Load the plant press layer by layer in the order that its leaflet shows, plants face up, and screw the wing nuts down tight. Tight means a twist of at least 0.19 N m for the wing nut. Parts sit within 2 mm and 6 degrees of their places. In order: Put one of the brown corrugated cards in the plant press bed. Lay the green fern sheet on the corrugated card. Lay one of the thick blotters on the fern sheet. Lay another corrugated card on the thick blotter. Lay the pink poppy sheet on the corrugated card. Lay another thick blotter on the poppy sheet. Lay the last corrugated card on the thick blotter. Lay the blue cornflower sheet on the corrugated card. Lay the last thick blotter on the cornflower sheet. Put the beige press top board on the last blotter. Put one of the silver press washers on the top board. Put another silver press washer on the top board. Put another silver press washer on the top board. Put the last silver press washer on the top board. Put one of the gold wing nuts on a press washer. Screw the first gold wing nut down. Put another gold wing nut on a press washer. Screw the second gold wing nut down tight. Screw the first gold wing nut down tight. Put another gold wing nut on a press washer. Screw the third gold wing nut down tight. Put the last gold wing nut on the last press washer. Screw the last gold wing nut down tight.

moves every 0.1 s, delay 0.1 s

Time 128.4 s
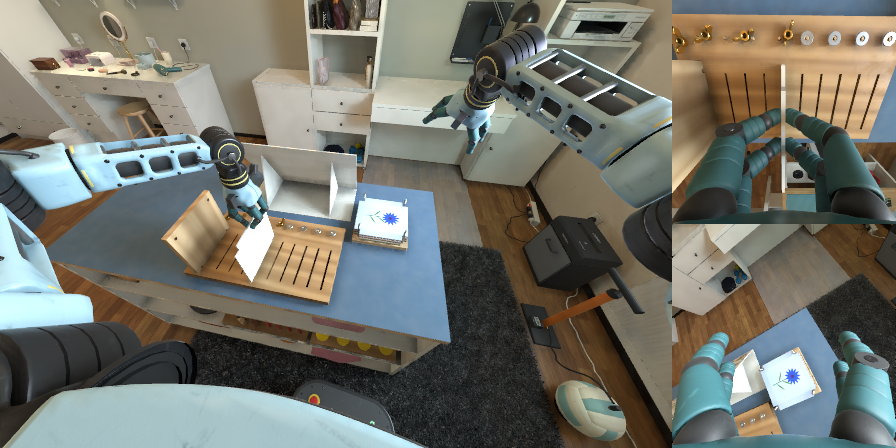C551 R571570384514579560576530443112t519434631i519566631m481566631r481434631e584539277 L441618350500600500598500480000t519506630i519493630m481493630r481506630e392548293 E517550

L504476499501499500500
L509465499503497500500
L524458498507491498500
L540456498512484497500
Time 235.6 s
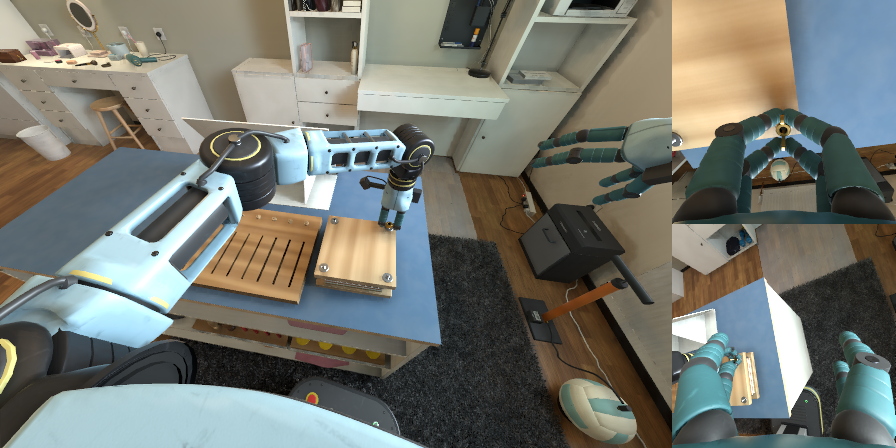C551 R602561328488582557588535467112t519434631i519566631m481566631r481434631e623547228 L534615345501600499536500593000t518505630i519492631m481494630r481507630e463553315 E517550

L497501500500538500500
L497502500500552500500
L497502500500560499500
L497502501500559499500t500479487i500535473m500533475r500468477
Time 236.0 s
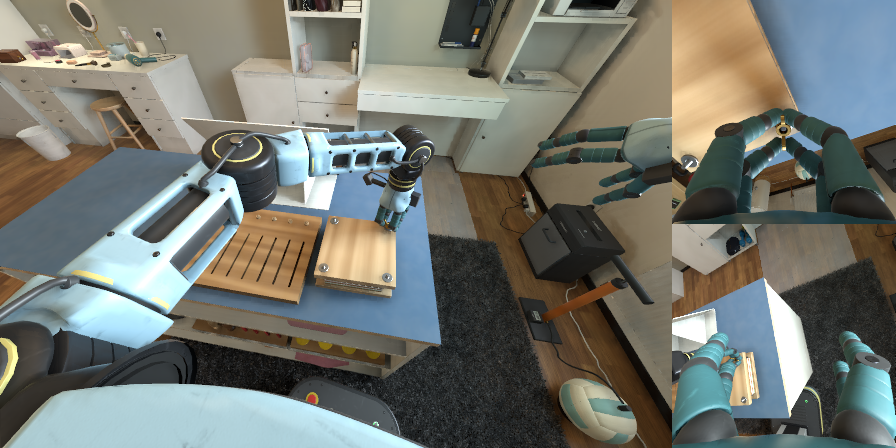C551 R602561328488582557588535467112t519434631i519566631m481566631r481434631e623547228 L534615345500600499576501566000t518505630i519492631m481494630r481507630e464553315 E517550

L497502501500543499500t500492496i500514493m500513493r500488494
Lt500501500i500499500m500499500r500501500
Lt500503500i500497500m500497500r500503500
Lt500504500i500495500m500495500r500504500
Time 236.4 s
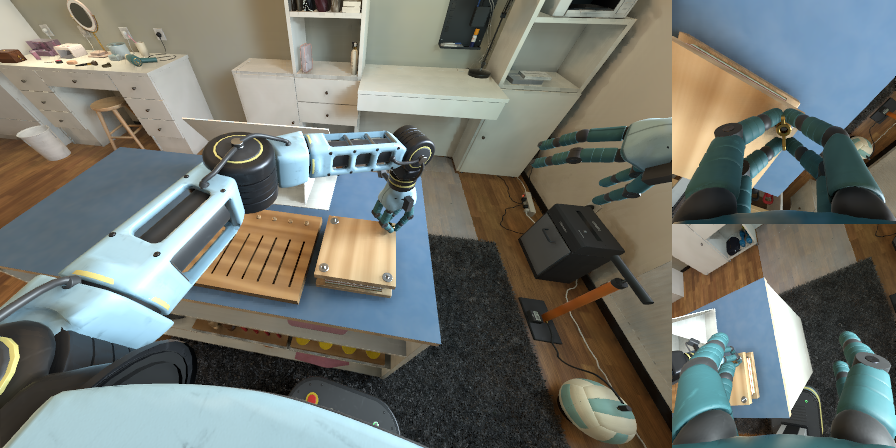C551 R602561328488582557588535467112t519434631i519566631m481566631r481434631e624547228 L534615345500600499594500533002t518508631i519490631m481492631r481510631e464554315 E517550

Lt500508500i500493500m500493500r500506500
L499500499i500495500r500506500
Lt500504500i500498500r500503500
L499498498
